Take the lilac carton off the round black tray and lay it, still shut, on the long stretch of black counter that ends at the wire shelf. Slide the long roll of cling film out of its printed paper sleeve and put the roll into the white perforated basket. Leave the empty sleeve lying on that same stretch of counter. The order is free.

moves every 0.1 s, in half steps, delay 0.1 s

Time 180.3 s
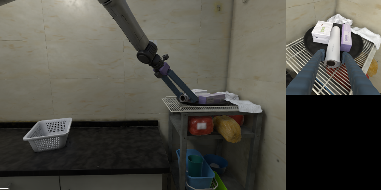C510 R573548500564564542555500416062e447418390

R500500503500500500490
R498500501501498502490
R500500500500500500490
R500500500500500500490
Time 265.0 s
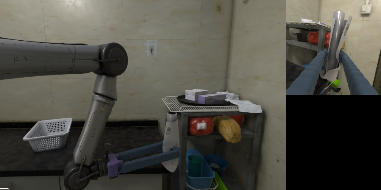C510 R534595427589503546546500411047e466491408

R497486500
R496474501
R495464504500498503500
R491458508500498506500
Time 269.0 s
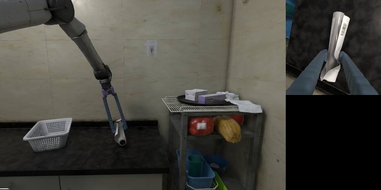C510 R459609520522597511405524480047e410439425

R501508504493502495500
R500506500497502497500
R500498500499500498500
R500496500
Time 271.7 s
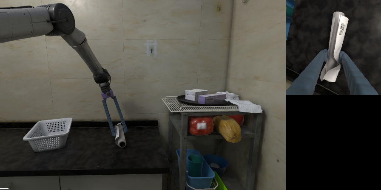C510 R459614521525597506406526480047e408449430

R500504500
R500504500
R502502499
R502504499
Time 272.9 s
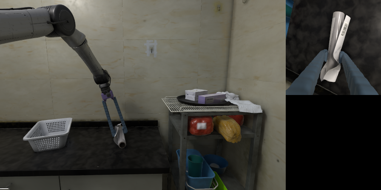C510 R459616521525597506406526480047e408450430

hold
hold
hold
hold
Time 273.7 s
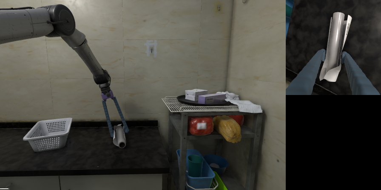C510 R459616521525597506406526480069e408450430

hold
hold
hold
hold
hold
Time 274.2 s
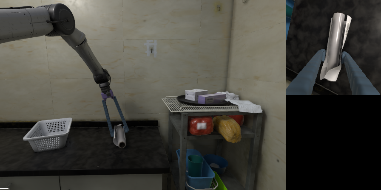C510 R459615521525597506406526480069e408449430

R497496503502500509516
R495496507506500516500
R496496511511500525500
R495496512515500529500
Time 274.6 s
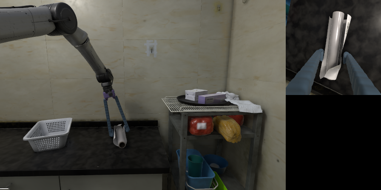C510 R458615522518598508404519480085e411449429

R493496514516500531500
R492498512515500532500
R492500515515500532500
R495502515515500532500
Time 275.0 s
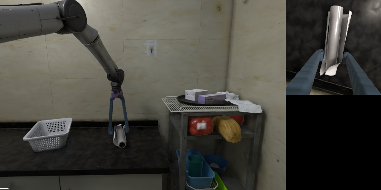C510 R457615525494598520402498482085e426449423

R493500514515500529500
R495502512514500525500
R497502508511500519500
R498498507507500515500
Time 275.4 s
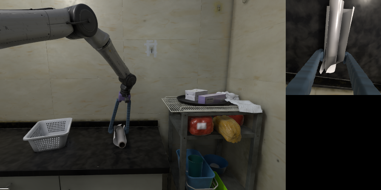C510 R455616527478594527403483481085e434454421

hold
hold
hold
hold
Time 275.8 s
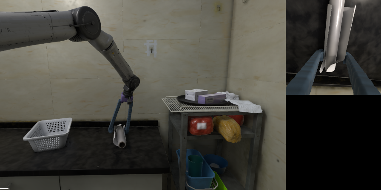C510 R455615528474592529404479480085e438457420

hold
R502500499
hold
hold
R502500499500500500460
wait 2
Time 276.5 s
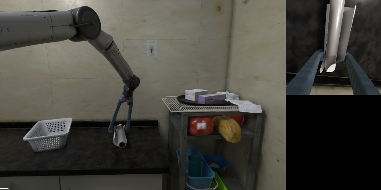C510 R455615528474592529404479480079e438457420

hold
hold
hold
R500498500500500500495
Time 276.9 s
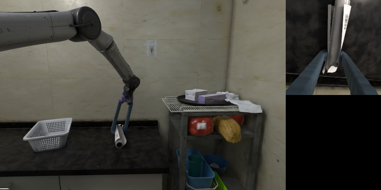C510 R455616528474592529404479480048e438457420

hold
hold
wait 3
R500496500
hold
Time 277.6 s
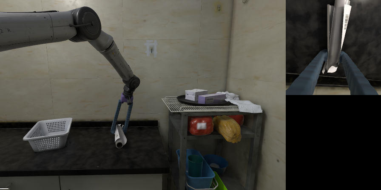C510 R455616528474592529404479480048e438457420

hold
hold
R497496518500504500500
R496496535500508500500
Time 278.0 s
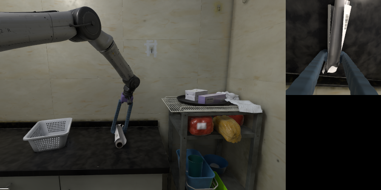C510 R455616528474592529404479480048e438457420

R495498546500508500500
R494496548503508500500
R496496544503508500500
R496494538503508500500
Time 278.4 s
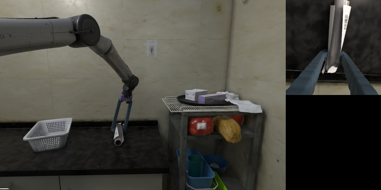C510 R454616537475592530403479486048e436463423

R498496528
R498498523
R500496518
R499496517
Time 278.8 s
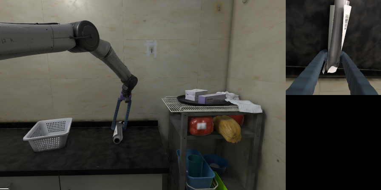C510 R453616544476592531403479489048e434468426

R498498515
R497498518
R499496520
R498496523
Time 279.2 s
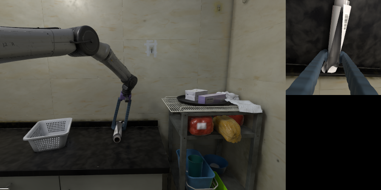C510 R453616547476592531403479489048e434472427

R498496525
R500496527
hold
hold
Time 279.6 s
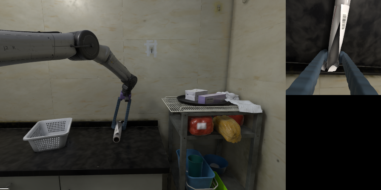C510 R453615549476592530403478489048e433477428

hold
R501496510502500499500
R501496510
hold
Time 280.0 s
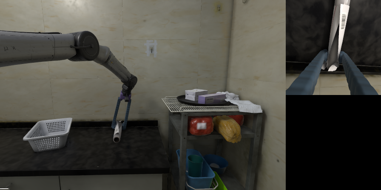C510 R453616550476592531403478490048e433477428

hold
R501496507
R503494495
R504492480503500497500
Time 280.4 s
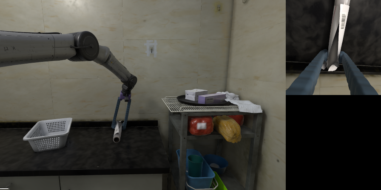C510 R453616550477592531403479490048e433477428

R503490470505502496500
R502486469505502493500
R500482473506502489500
R497480481508504485500
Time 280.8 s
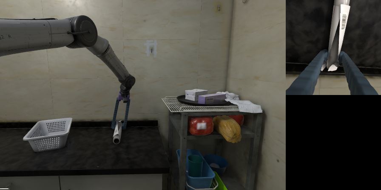C510 R453614545481591536402483490048e433463425

R495478485510506484500
R497478487510506484500
R496480490509504486500
R498484489506504489500
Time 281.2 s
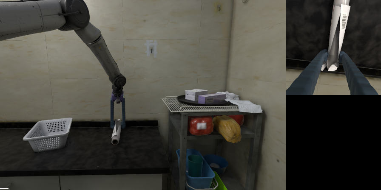C510 R453610542493589545400496493048e426445421

R501492492502502493500
hold
hold
hold
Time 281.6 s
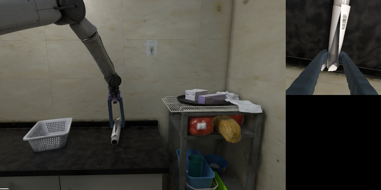C510 R453609541498588547400500494048e423440420

hold
hold
R500498500
R497506500496500501500
R498516501490500501500
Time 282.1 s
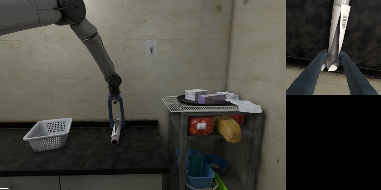C510 R452609541497589546400500494048e423440420

R500520503489500499500
R501520502487500498500
R500518500490502498500
R501516502493502498500
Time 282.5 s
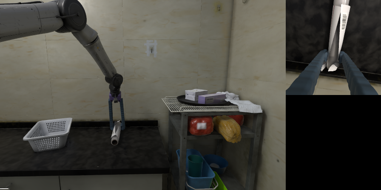C510 R452614541497593537400499494048e422447424

R502508499496500498500
R502500499
hold
hold
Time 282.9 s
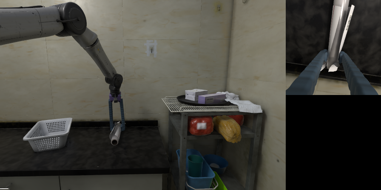C510 R452616541498594535400500494048e422450426

hold
R500500500500500500524
hold
hold
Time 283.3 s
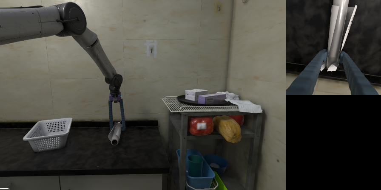C510 R452616541498594535400500494064e422450426

hold
R501496492493500501500
R500496479482500500500
R502498469475500498500
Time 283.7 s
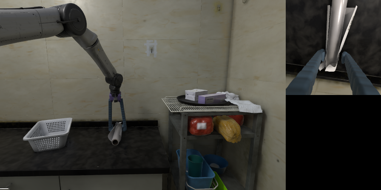C510 R452616540498595531400499494072e422451426

R502498466473500497500
R504498468475500498500
R502502469475500498500
R502504475477500498500
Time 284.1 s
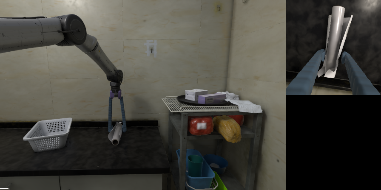C510 R453616533499599512400500495072e420460430

R500502476480500499500
R501500483489500499500
R501500492494500500500
hold
